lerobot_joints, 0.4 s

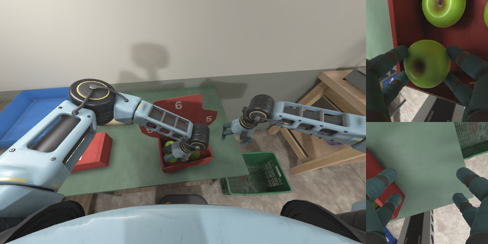R joints 81 68 -97 126 -106 76 -14, 394 -238 133, 8 2 -100, -28 -96 -4, 70, tips 18 -43 131, 19 43 131, -19 43 131, -19 -43 131. L joints 87 3 -114 103 -96 94 23, 321 45 91, 4 45 -89, 20 -88 -44, 44, tips 19 30 131, 19 -30 131, -19 -30 131, -19 28 131. Torso joints 771. Base. Head 0 55. Camera 126 -3 640, 57 0 -82, 0 -100 0
{"right_j1.pos": 80.9, "right_j2.pos": 68.4, "right_j3.pos": -97.1, "right_j4.pos": 125.9, "right_j5.pos": -105.7, "right_j6.pos": 76.1, "right_j7.pos": -13.9, "right_grip.pos": 62, "right_thumb_x.pos": 18.5, "right_thumb_y.pos": -43.1, "right_thumb_z.pos": 131.3, "right_index_x.pos": 18.6, "right_index_y.pos": 42.9, "right_index_z.pos": 131.1, "right_middle_x.pos": -18.6, "right_middle_y.pos": 42.9, "right_middle_z.pos": 130.8, "right_ring_x.pos": -18.6, "right_ring_y.pos": -42.9, "right_ring_z.pos": 131.2, "left_j1.pos": 86.8, "left_j2.pos": 2.9, "left_j3.pos": -114.4, "left_j4.pos": 103.1, "left_j5.pos": -95.9, "left_j6.pos": 93.7, "left_j7.pos": 23.2, "left_grip.pos": 39, "left_thumb_x.pos": 19.3, "left_thumb_y.pos": 29.8, "left_thumb_z.pos": 130.7, "left_index_x.pos": 18.6, "left_index_y.pos": -30.0, "left_index_z.pos": 131.0, "left_middle_x.pos": -18.6, "left_middle_y.pos": -29.7, "left_middle_z.pos": 130.8, "left_ring_x.pos": -18.6, "left_ring_y.pos": 28.0, "left_ring_z.pos": 131.0, "t1.pos": 770.9, "forward.pos": 0.0, "left.pos": 0.0, "turn_left.pos": 0.0, "pan.pos": -0.1, "tilt.pos": 54.9}

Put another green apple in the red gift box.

{"right_j1.pos": 81.1, "right_j2.pos": 68.5, "right_j3.pos": -97.0, "right_j4.pos": 126.0, "right_j5.pos": -105.5, "right_j6.pos": 76.2, "right_j7.pos": -14.0, "right_grip.pos": 63, "right_thumb_x.pos": 18.5, "right_thumb_y.pos": -43.7, "right_thumb_z.pos": 131.2, "right_index_x.pos": 18.6, "right_index_y.pos": 42.9, "right_index_z.pos": 131.1, "right_middle_x.pos": -18.6, "right_middle_y.pos": 42.6, "right_middle_z.pos": 130.8, "right_ring_x.pos": -18.6, "right_ring_y.pos": -43.2, "right_ring_z.pos": 131.2, "left_j1.pos": 81.2, "left_j2.pos": 2.4, "left_j3.pos": -117.6, "left_j4.pos": 98.5, "left_j5.pos": -101.7, "left_j6.pos": 90.0, "left_j7.pos": 22.1, "left_grip.pos": 26, "left_thumb_x.pos": 19.0, "left_thumb_y.pos": 21.5, "left_thumb_z.pos": 129.0, "left_index_x.pos": 18.6, "left_index_y.pos": -16.4, "left_index_z.pos": 128.2, "left_middle_x.pos": -18.6, "left_middle_y.pos": -16.7, "left_middle_z.pos": 128.8, "left_ring_x.pos": -18.6, "left_ring_y.pos": 15.4, "left_ring_z.pos": 128.1, "t1.pos": 769.6, "forward.pos": 0.1, "left.pos": -0.1, "turn_left.pos": 0.0, "pan.pos": -0.2, "tilt.pos": 54.9}
